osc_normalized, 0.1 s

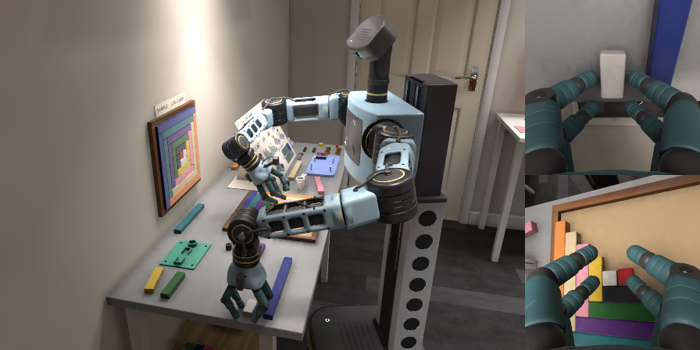R 342 -13 81, -64 -1 -77, 31 91 -27, 28, tips 19 -22 131, 19 22 131, -19 23 131, -19 -23 131. L 455 475 18, 0 0 -100, -95 32 0, 29, tips 18 22 131, 19 -22 131, -19 -22 131, -19 22 131. Base. Camera 442 1252 675, -3 -92 -38, -100 4 -1

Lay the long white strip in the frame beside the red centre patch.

[0.021, -0.107, 0.004, -0.016, -0.178, -0.036, 0.49, 0.000, 0.000, 0.000, 0.000, 0.000, 0.000, 0.000, 0.000, 0.000, 0.000, 0.000, 0.000, 0.000, 0.000, 0.000, 0.000, 0.000, 0.000, 0.49, 0.000, 0.000, 0.000, 0.000, 0.000, 0.000, 0.000, 0.000, 0.000, 0.000, 0.000, 0.000, 0.000, 0.000, 0.000]
